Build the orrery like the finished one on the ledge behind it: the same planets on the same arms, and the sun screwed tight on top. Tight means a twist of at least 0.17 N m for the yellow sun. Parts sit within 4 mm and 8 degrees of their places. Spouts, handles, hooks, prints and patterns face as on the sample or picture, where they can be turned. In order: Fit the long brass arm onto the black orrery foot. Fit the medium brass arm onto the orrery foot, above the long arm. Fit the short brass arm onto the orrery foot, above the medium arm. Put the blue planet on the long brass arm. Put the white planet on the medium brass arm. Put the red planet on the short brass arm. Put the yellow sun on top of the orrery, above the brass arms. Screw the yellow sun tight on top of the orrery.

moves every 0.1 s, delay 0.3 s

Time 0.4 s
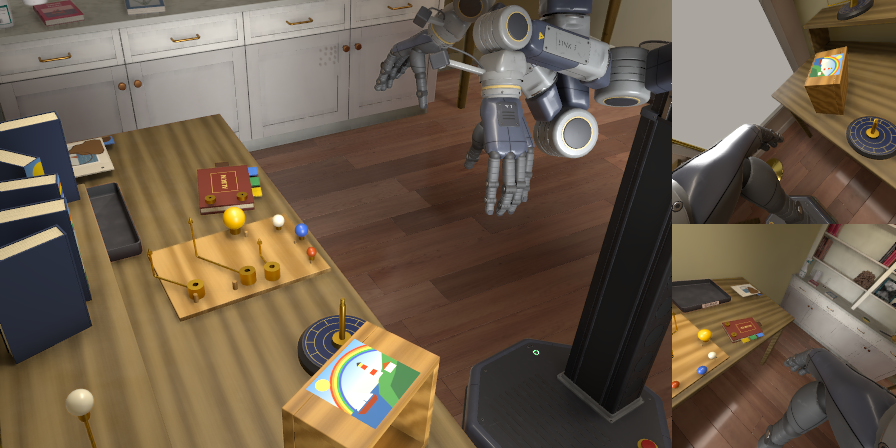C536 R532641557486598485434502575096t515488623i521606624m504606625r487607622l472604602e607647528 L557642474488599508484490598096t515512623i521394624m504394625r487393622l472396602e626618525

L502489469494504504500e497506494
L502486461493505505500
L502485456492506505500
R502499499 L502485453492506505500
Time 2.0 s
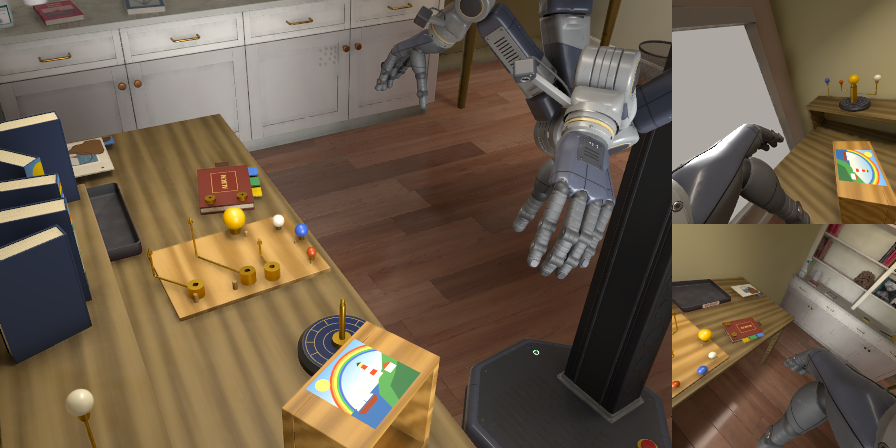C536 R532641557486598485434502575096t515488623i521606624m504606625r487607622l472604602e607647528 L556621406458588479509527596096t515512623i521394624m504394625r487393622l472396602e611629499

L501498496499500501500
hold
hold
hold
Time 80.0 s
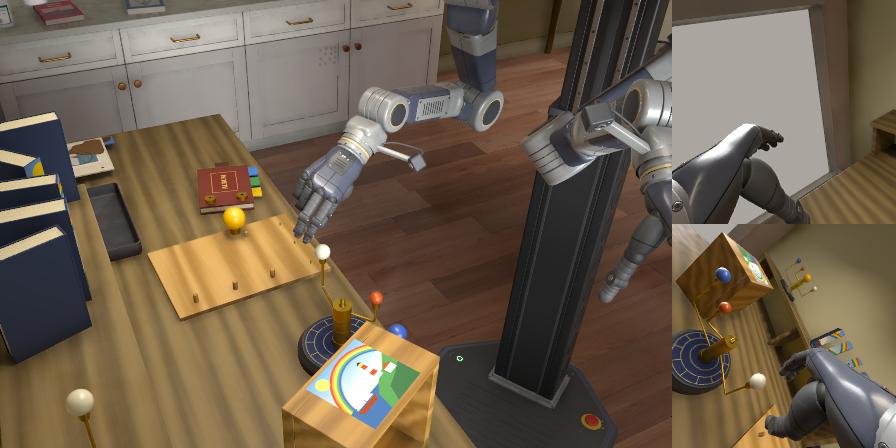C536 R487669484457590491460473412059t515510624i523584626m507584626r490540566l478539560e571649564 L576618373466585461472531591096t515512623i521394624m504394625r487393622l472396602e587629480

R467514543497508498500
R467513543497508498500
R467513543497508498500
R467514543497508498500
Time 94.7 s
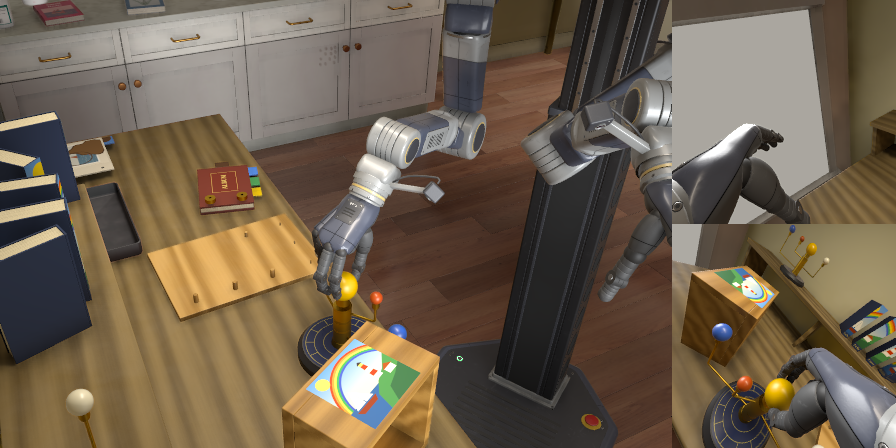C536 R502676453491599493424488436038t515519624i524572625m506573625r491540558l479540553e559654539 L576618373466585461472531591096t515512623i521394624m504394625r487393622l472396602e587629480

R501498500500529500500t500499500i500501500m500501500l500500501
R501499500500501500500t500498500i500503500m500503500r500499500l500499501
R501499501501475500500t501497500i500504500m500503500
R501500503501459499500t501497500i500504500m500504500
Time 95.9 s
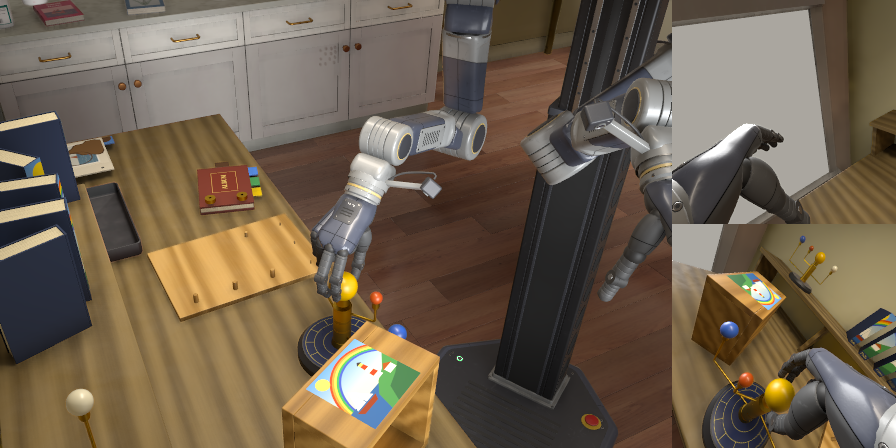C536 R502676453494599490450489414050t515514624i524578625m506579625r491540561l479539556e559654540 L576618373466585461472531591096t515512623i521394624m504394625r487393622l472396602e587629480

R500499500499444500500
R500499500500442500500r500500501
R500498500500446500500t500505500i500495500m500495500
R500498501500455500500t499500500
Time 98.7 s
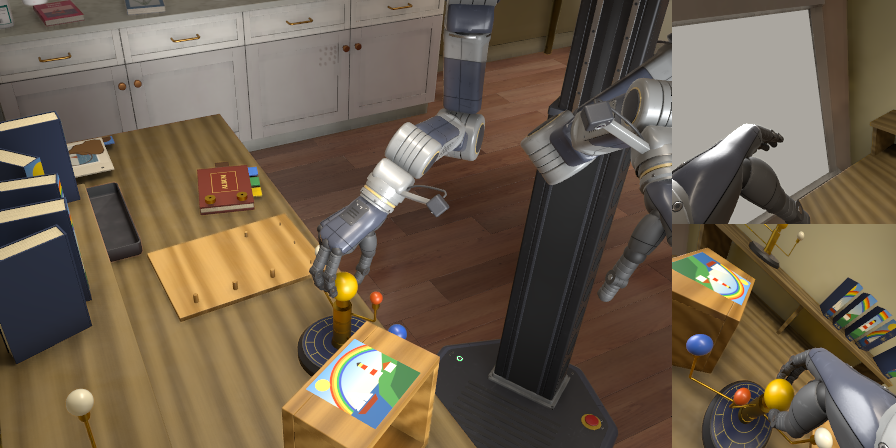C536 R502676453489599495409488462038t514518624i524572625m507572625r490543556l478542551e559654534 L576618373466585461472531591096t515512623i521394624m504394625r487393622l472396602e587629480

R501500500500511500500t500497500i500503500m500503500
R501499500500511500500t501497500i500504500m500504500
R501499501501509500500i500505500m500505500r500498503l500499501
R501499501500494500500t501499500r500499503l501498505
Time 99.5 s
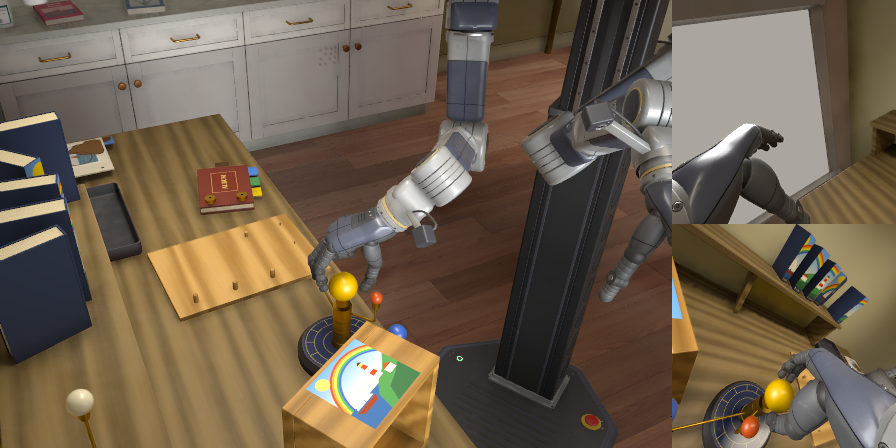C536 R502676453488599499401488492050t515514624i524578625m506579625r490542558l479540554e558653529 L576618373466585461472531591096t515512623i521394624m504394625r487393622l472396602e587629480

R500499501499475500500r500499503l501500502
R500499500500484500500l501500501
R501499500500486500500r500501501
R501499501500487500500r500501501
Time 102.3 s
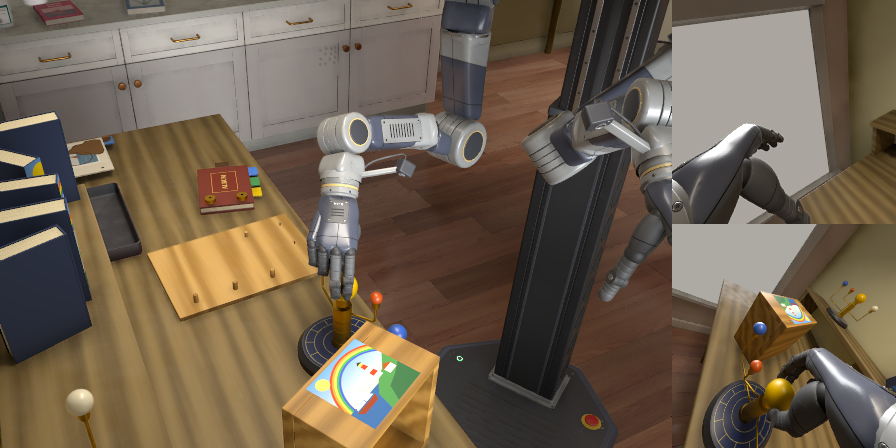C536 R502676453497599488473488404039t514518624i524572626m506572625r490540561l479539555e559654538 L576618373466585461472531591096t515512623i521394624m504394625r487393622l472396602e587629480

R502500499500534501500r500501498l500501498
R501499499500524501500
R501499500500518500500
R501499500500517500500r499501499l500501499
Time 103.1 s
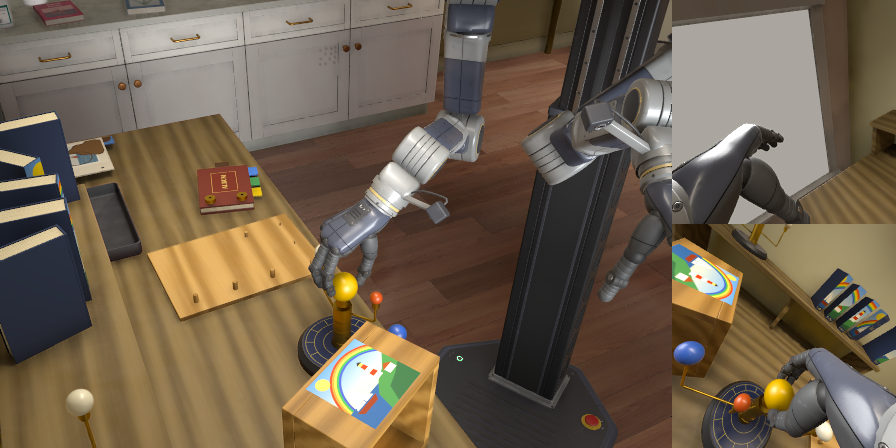C536 R502676453489599495410487459038t515518625i524572626m506572625r490541557l479541552e559654537 L576618373466585461472531591096t515512623i521394624m504394625r487393622l472396602e587629480

R501499500500527500500t500499500i500501500m500501500r500499500e504495469
R501499500500510500500t500498500i500502500m500502500r500499501
R502500500500484500500t500498500i500503500m500503500
R501500502500475500500t501496500i500504500m500504500
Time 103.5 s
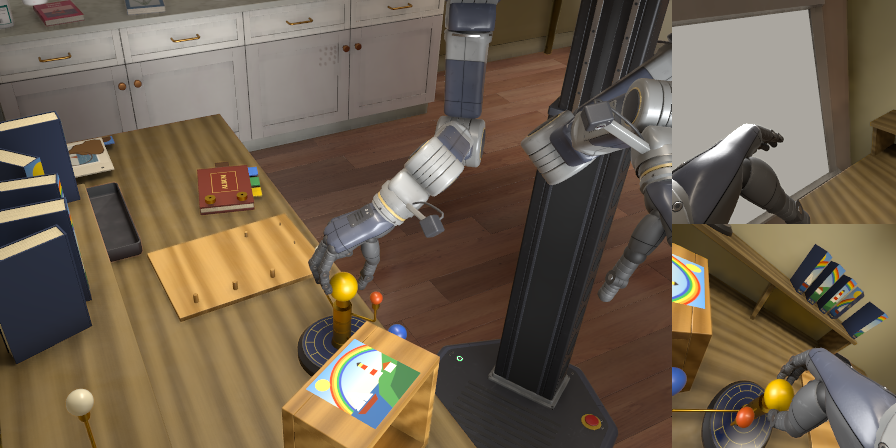C536 R501676453488599499401488492040t515517625i524572625m506572625r490542556l478542551e559652526 L576618373466585461472531591096t515512623i521394624m504394625r487393622l472396602e587629480

R500499502500478501500t500496500i500506500m500506500r500500503l500499503
R500499501500482501500t500499500i500504500m500504500r500499504
R501500501500483500500t500501500l501497504
R501500501500484500500r500500505l501499504
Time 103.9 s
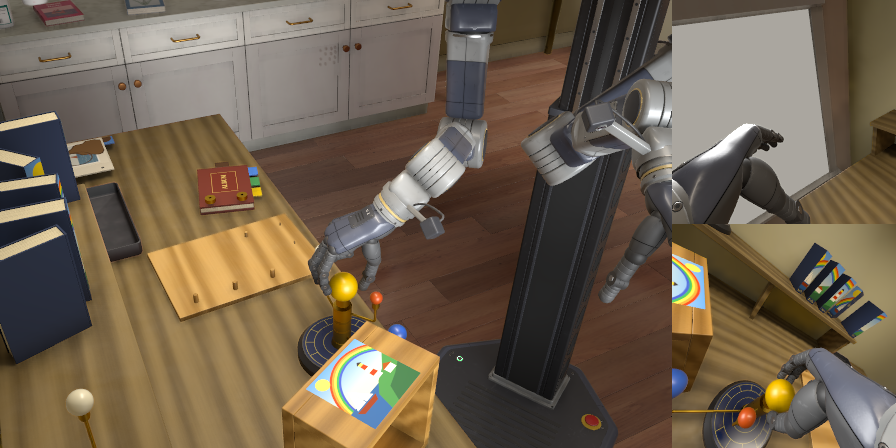C536 R502676453488599497403488478046t515515625i524575626m506576625r490541557l478541551e559653531 L576618373466585461472531591096t515512623i521394624m504394625r487393622l472396602e587629480

R500499501500484500500l500499504
R500499501500482500500r500501503
R501500501500474499500r500500502l500500502
R501501502500465499500
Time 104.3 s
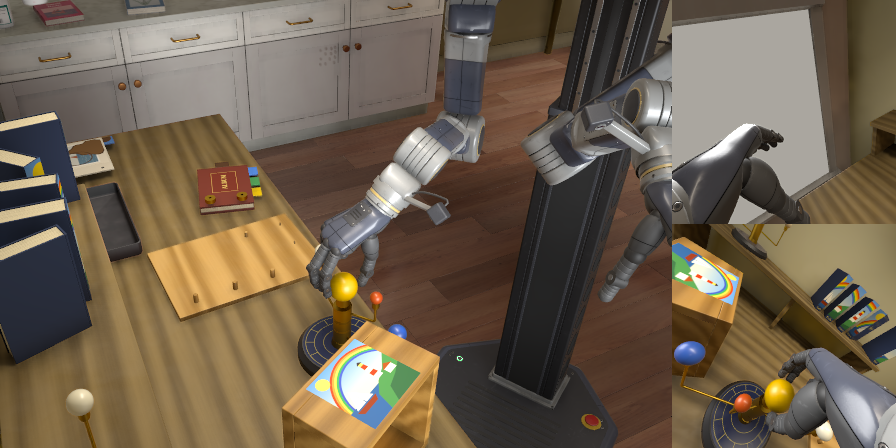C536 R502676453489599494414487451050t515514625i524579625m506580625r490540563l479539557e559654538 L576618373466585461472531591096t515512623i521394624m504394625r487393622l472396602e587629480

R500499502499460500500r500500501
R500499501499459500500
R500499500500459500500
R500499500500456500500
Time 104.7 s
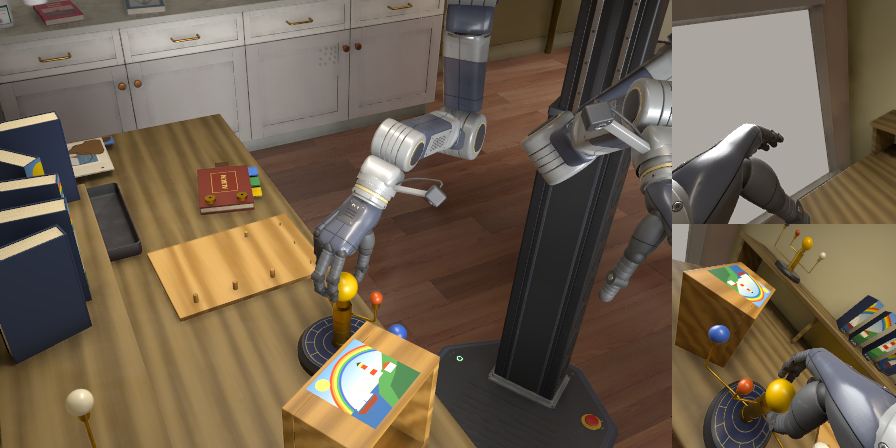C536 R502676453493599491443488419050t515514625i524579625m506580625r490540565l478539559e560654540 L576618373466585461472531591096t515512623i521394624m504394625r487393622l472396602e587629480

R500499500499449500500
R500499499499444500500
R500498499499442500500
R501498500500445500500t500505500i500495500m501495500
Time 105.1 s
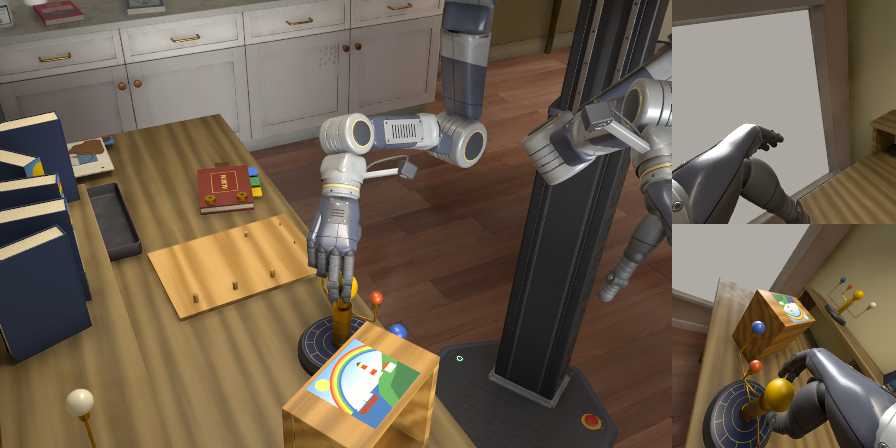C536 R502676453501599488504488401050t515514625i524579625m506580625r490540566l479539559e553652526 L576618373466585461472531591096t515512623i521394624m504394625r487393622l472396602e587629480

R501498501500454500500
R501499501500468500500t500505500i500495500m500495500
R501499501500484501500t499499500i500494500m500495500
Rt499503499i500498499m500499499
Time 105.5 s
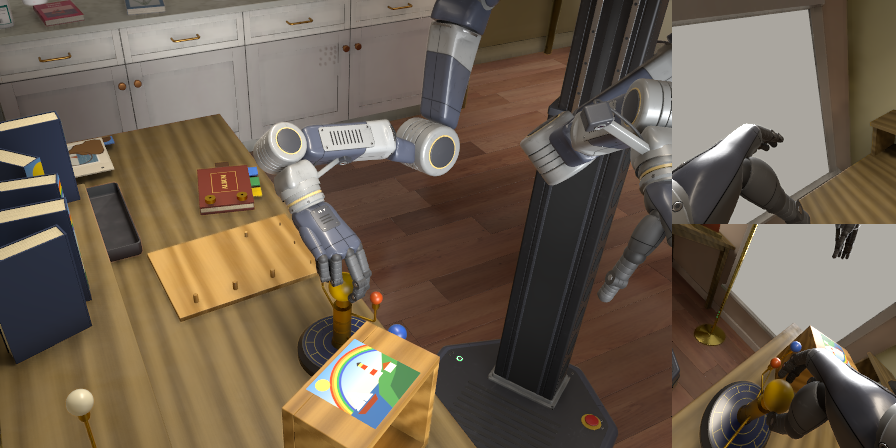C536 R502676452509599491570487429048t515515625i524578626m506578625r490540566l479539559e538646513 L576618373466585461472531591096t515512623i521394624m504394625r487393622l472396602e587629480

Rt500511498i499496499m500496498r500500498l500500499
Rt501518497i499493499m500493498r500500497l501500497
R501499500500506500500t501519497i499491499m500492498
R501499500500519500500t501519496i499490498m499491498r500500497l501501497
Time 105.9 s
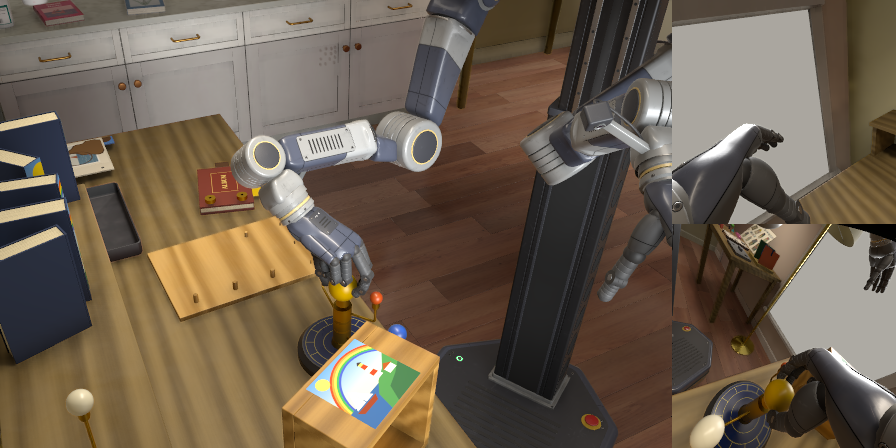C536 R502676453511599494588487453041t515517624i524573625m506574625r490540566l479539559e531641508 L576618373466585461473531591096t515512623i521394624m504394625r487393622l472396602e587629481

R502500500500533500500i499489497m499490497r500500497e528516514
R503500500500546500500r500500497l500500498
R502500501500555500500t500520496i499490498r500500497l500500498
R502500501500558500500
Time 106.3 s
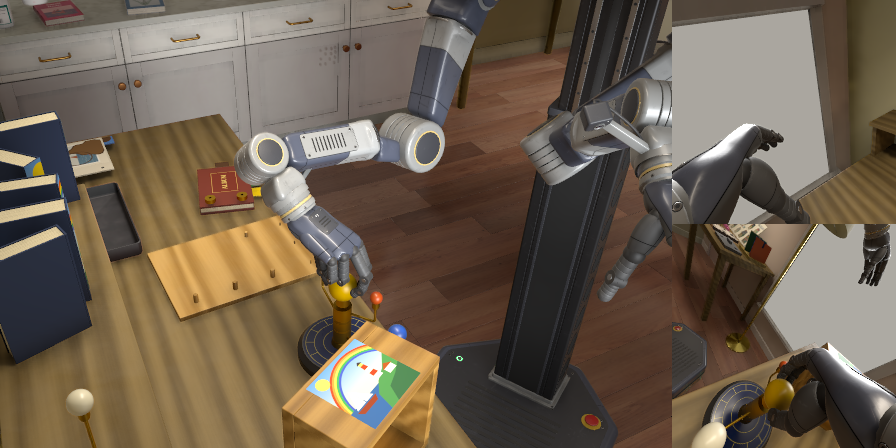C536 R501676453510599492577487437038t516519624i524572625m506573625r490540562l479540556e537645512 L576618373466585461473531591096t515512623i521394624m504394625r487393622l472396602e587629481

R502500501500555500500t501520496r500501497l500501498
R502500501500549500500
R501501500500543501500
R502501500500541501500t503520496r499501499l500501499
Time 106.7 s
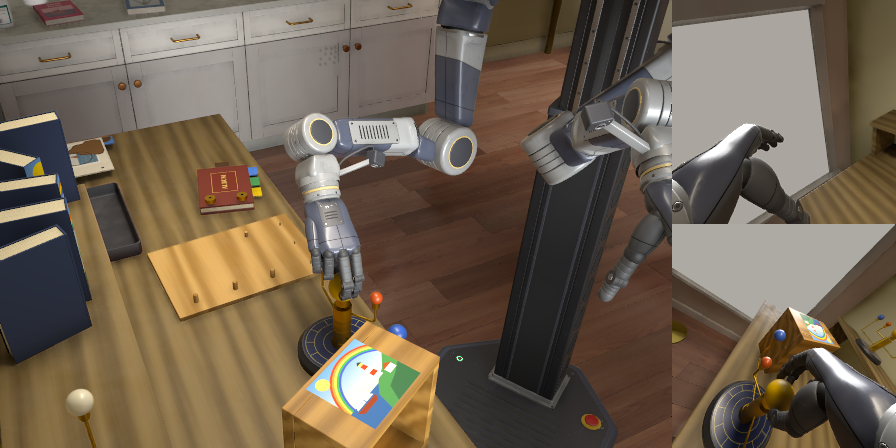C536 R502676453502599488517488402038t515518624i524571625m506572625r490540559l479540553e552652525 L576618373466585461472531591096t515512623i521394624m504394625r487393622l472396602e587629480

R502500500500541500500
R502500500500541500500
R501500500500534501500m500491498r500502499
R501499500499525501500
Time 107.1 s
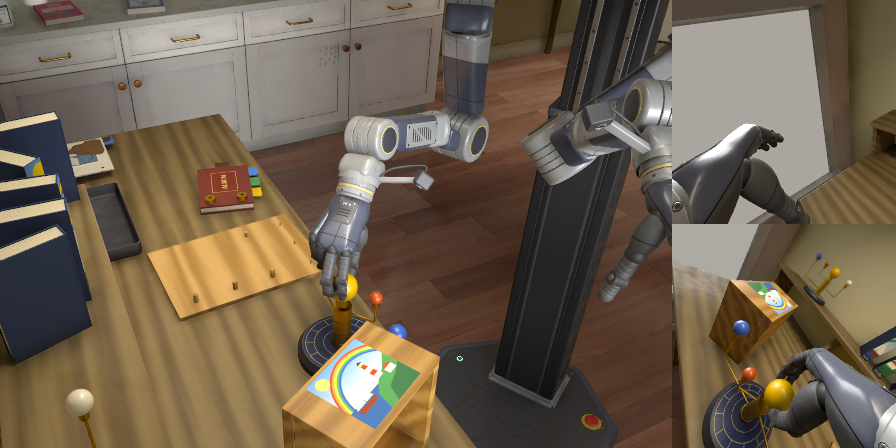C536 R502676453493599490445488417038t515519624i524572625m506573625r490541557l478541552e560654541 L576618373466585461472531591096t515512623i521394624m504394625r487393622l472396602e587629480

R501499500499519500500
R501500500500517500500
R501499500500516500500
R501499500500516500500
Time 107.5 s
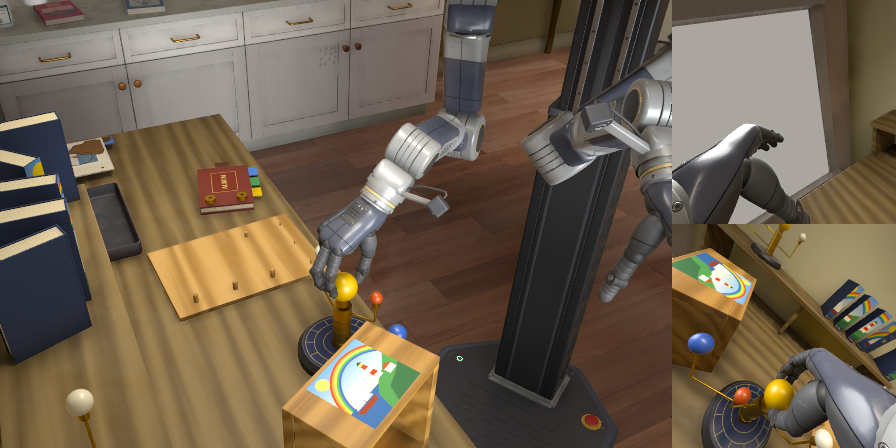C536 R502676453489599493416487447038t515519624i525572625m506572625r490543556l478542551e559654539 L576618373466585461472531591096t515512623i521394624m504394625r487393622l472396602e587629480

R501500500500517500500t501517497i498492499m500492498
R501500500500523500500t501507499i499497499m500497499
R501500500500528500500t500499500i500501500m500501500
R501500500500510500500t500498500i501502500m500502500
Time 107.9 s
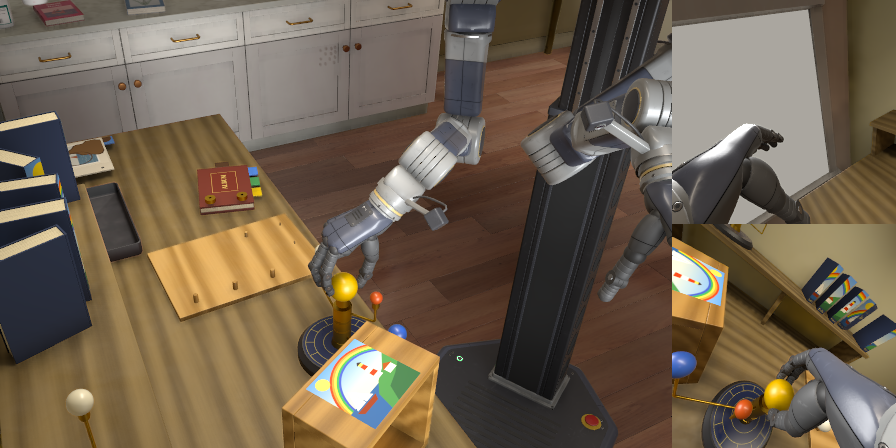C536 R502676453488599496405487470038t515519624i525572625m506572625r490543556l478542551e559654533 L576618373466585461472531591096t515512623i521394624m504394625r487393622l472396602e587629480

R501500501500483500500t500497500i500503500m500503500
R500500502500463500500t501496500i500504500m500504500
R500499503500454500500t500496500i500505500m500504500r500498504l500499502
R500498502500459500500t500499500r500499503l501498505
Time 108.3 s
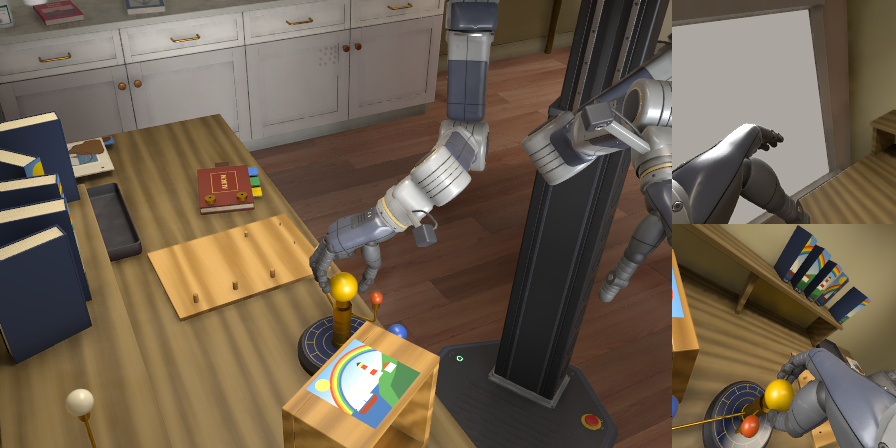C536 R502676453488599500401487497042t515517624i524573626m506574625r490543556l478542551e559652525 L576618373466585461472531591096t515512623i521394624m504394625r487393622l472396602e587629480

R500498501499472501500i499502500r500498507l500499504
R500499500499482500500r500500504
R501500500500486500500r500500503l500500502
R501500501500487500500r500500502
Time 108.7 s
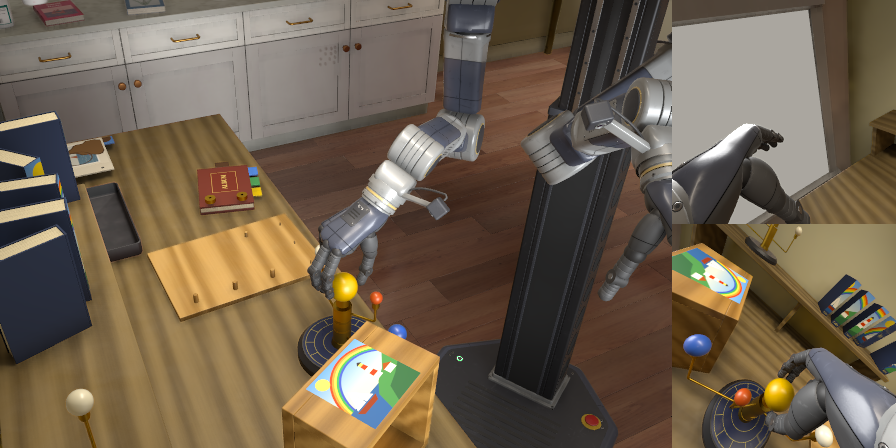C536 R502676453490599494419488443050t515513624i525579626m506579625r490542559l478540554e559654539 L576618374466585460473531591096t515512623i521394624m504394625r487393622l472396602e587629480

R501499502500487500500r500500502l500500502
R500499501499487500500
R500499501499487500500r500499501l501500502
R501500501500485500500r500499501
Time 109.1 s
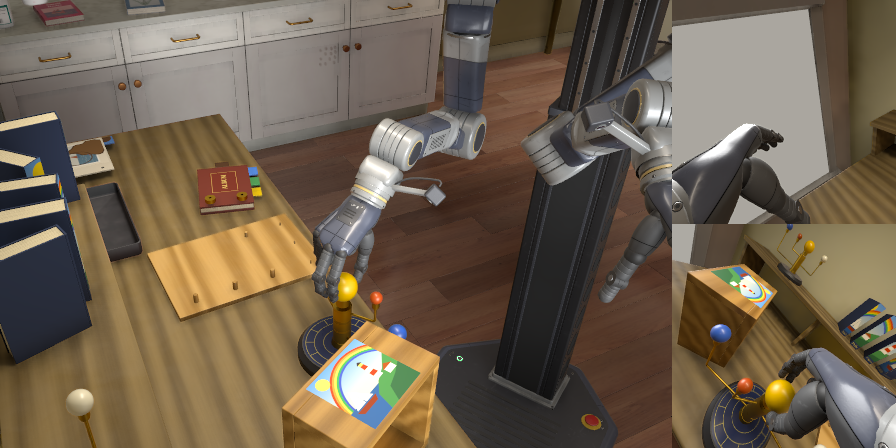C536 R502676453492599491435488425050t515514624i524579625m506579625r490541563l478540557e559654541 L576618373466585461472531591096t515512623i521394624m504394625r487393622l472396602e587629480

R501500501501475500500r500499501
R500500501501465500500l500499501
R499499500500458500500
R500499500499450500500e476492453
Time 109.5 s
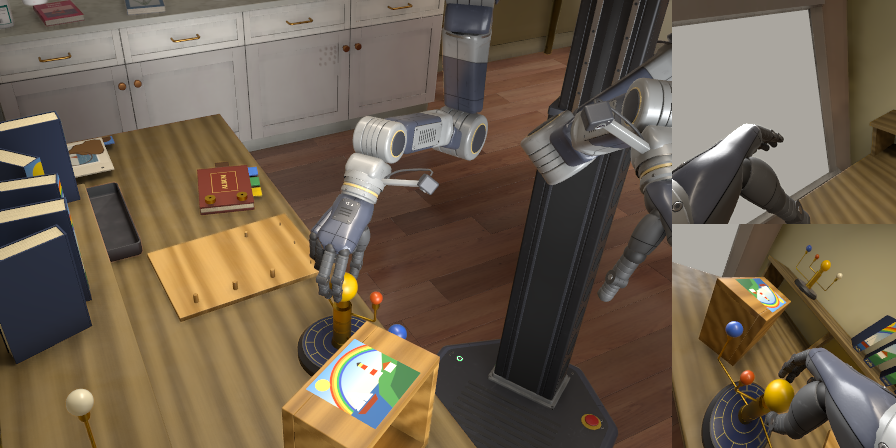C536 R502676453495599489457488411050t515514624i523579625m506579625r490540565l479540559e559654539 L576618373466585461472531591096t515512623i521394624m504394625r487393622l472396602e587629480

R500499500499444500500
R501498499499442500500
R500498500500445500500t500505500i500495500m500495500
R500498501500453500500t499501500
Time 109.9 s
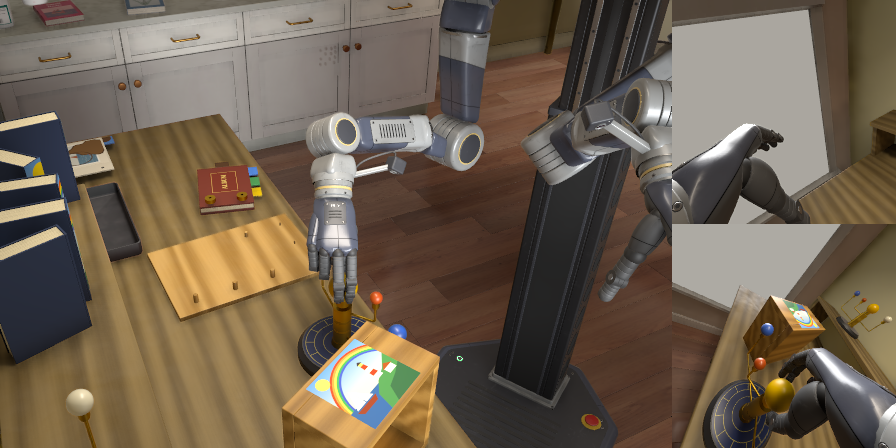C536 R502676453503599488522488403050t515514624i523579625m506579625r490540566l478539560e549651521 L576618373466585461472531591096t515512623i521394624m504394625r487393622l472396602e587629480

R500499501500470500500t499500500i500495500m500495500
R501500501500500500500i500495500m500495500
R502500501501527501500t500504500i500499500m500499500
R503500501501545501500t500510499i500496499m500497499r500500498l501500498
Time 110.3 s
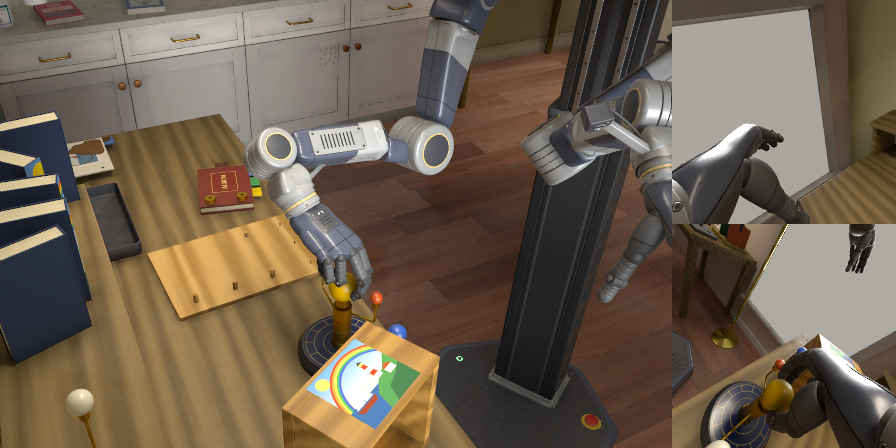C536 R501676453511599492582487445044t516516625i523575626m506575625r490540566l478539560e533642509 L576618373466585461472531591096t515512623i521394624m504394625r487393622l472396602e587629481

R502500501500555500500t501517497i499494498m500494497r500500497l501500497
R502500501500558500500t502519496i499492498m500492497r500500497
R502500501500556500500t503520496i499491498m500490497r500500497l501500497
R502500501500549501500r500500497
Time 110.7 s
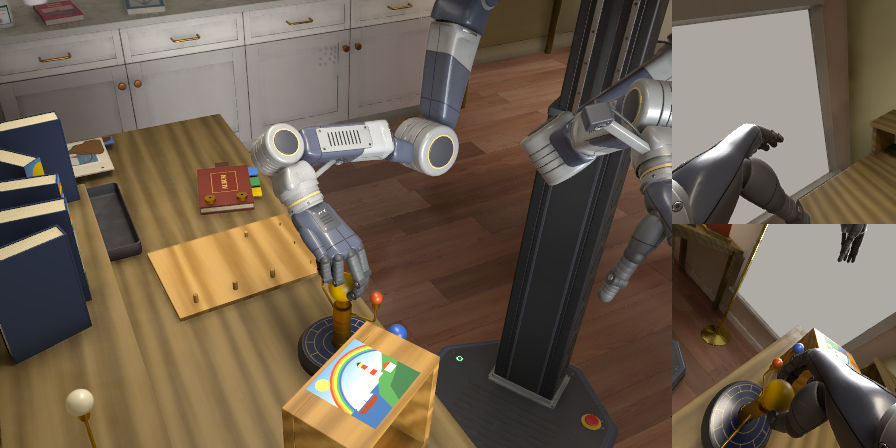C536 R502676453506599490550488414040t514517624i524572625m506573625r490540565l479539559e547650519 L576618373466585461473531591096t515512623i521394624m504394625r487393622l472396602e587629481

R502500500500544501500t502518497r500500497l501500498
R502500500500542500500i499490498r500500497l500500498
R502500500500541501500
R502500500500541501500t502518496r500501498l500501498
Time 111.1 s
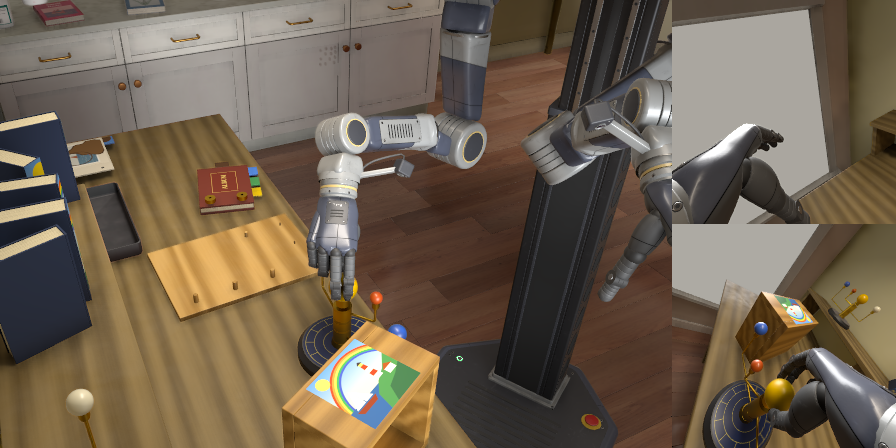C536 R502676453498599489482489402039t515519624i524572625m507573625r490540561l479539556e558654534 L576618373466585461472531591096t515512623i521394624m504394625r487393622l472396602e587629480

R502500500500543501500
R502499499500547501500
R502499499500548501500t501511498i499494499m499494498
R501499499500542501500t500502500i500499500m500499500
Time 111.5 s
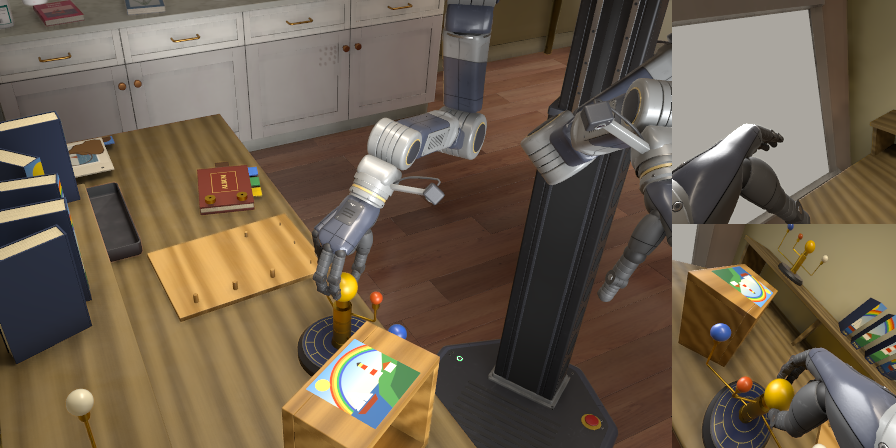C536 R501676453492599492428488431039t515519624i524572625m507573625r491540558l479539553e559654541 L576618373466585461472531591096t515512623i521394624m504394625r487393622l472396602e587629480

R501499499500526500500t500499500i500501500m500501500l500500501
R501499500500498500500t500498500i500503500m500503500
R501499501501473500500t501497500i500504500m500503500
R501499502501458500500t501496500i500504500m500504500
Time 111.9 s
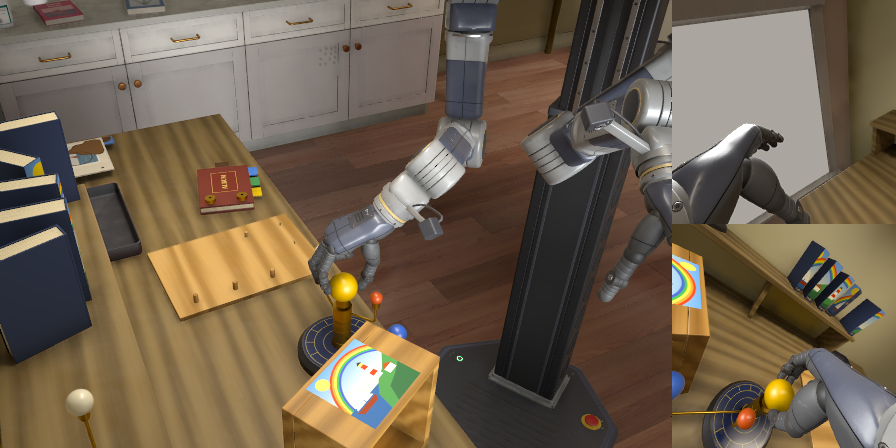C536 R501676453487599499401487491040t515518624i524572625m506573625r491541558l479540553e559653528 L576618373466585461472531591096t515512623i521394624m504394625r487393622l472396602e587629480

R501500503500452500500t500497500
R500500502499453500500t500499500i500502500m500502500r500500502l500500502
R500499501499456500500t500501500m500501500r500498503l500499504
R499499500500458500500m500501500r500499505
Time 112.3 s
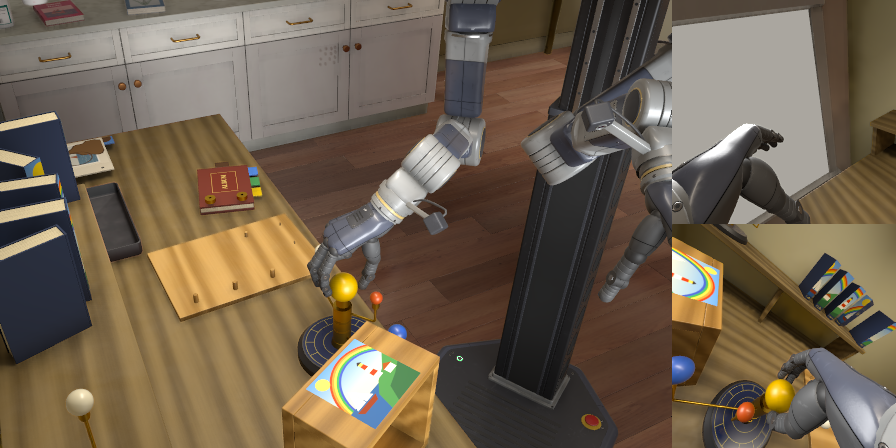C536 R502676453489599495412488455048t515514624i524577625m506577625r491541558l479540553e559654539 L576618373466585461473531591096t515512623i521394624m504394625r487393622l472396602e587629480

R499499500500459500500l500499504
R500499501499459500500i499501500l500500502
R500499501499455500500r500500502l500500502e486496462
R500499500499449500500
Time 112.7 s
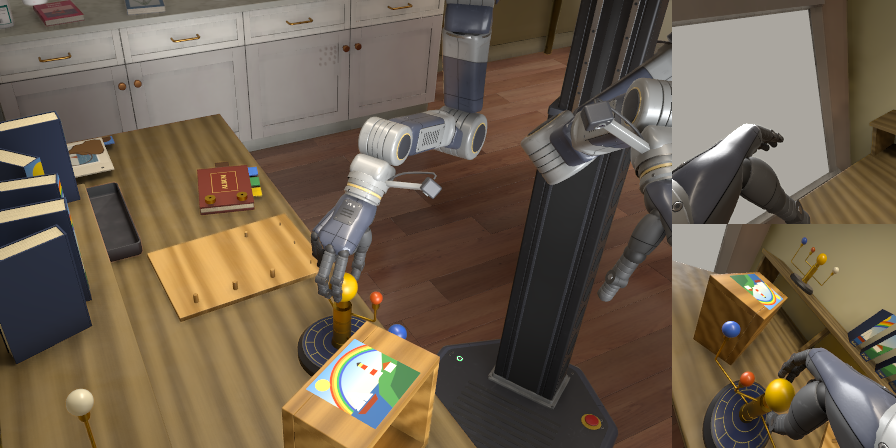C536 R502676453495599490458489410050t515514624i524578625m506579625r491539562l478539557e559654538 L576618373466585461472531591096t515512623i521394624m504394625r487393622l472396602e587629480

R501499499499444500500r499500502
R500499499500442500500
R500498500500446500500t500505500i500496500m500495500r500501501
R500498501500455500500t499501500
